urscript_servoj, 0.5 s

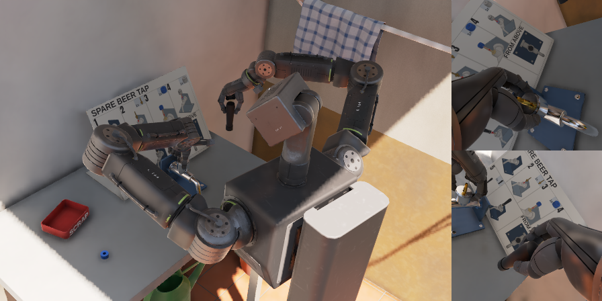R joints -49 121 55 104 108 -49 1, 534 -236 220, 0 0 -100, 79 61 0, 21, tips 13 22 105, 20 56 106, 5 55 106, -8 36 48, -18 35 44. L joints 110 21 -114 109 66 -53 73, 503 -27 121, -1 0 -100, -89 45 1, 31, tips 12 -17 104, 20 -61 105, 5 -60 105, -8 -33 51, -18 -33 45. Torso joints 695. Base. Camera -521 727 1130, 59 -54 -60, -63 -77 6
servoj([-0.8612, 2.1057, 0.9544, 1.8221, 1.8907, -0.8583, 0.0187]) # right
rq_move(188) # right
set_thumb([0.013, 0.022, 0.105]) # right
set_index([0.020, 0.056, 0.106]) # right
set_middle([0.005, 0.055, 0.106]) # right
set_ring([-0.008, 0.036, 0.048]) # right
set_little([-0.018, 0.035, 0.044]) # right
servoj([1.9256, 0.3670, -1.9846, 1.8993, 1.1571, -0.9183, 1.2821]) # left
rq_move(156) # left
set_thumb([0.012, -0.017, 0.104]) # left
set_index([0.020, -0.061, 0.105]) # left
set_middle([0.005, -0.060, 0.105]) # left
set_ring([-0.008, -0.033, 0.051]) # left
set_little([-0.018, -0.033, 0.045]) # left
set_torso([0.695])
set_base([0.000, 0.000, 0.0000])

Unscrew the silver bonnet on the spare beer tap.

servoj([-0.8639, 2.1085, 0.9544, 1.8194, 1.8911, -0.8561, 0.0181]) # right
rq_move(236) # right
set_thumb([0.014, 0.029, 0.103]) # right
set_index([0.020, 0.052, 0.105]) # right
set_middle([0.005, 0.051, 0.104]) # right
servoj([2.0617, -0.0717, -2.1349, 1.5897, 1.6002, -1.4375, 2.3184]) # left
rq_move(203) # left
set_thumb([0.015, -0.036, 0.099]) # left
set_index([0.019, -0.051, 0.103]) # left
set_middle([0.005, -0.052, 0.102]) # left
set_ring([-0.008, -0.034, 0.048]) # left
set_little([-0.018, -0.034, 0.044]) # left
set_base([0.000, 0.000, 0.0001])
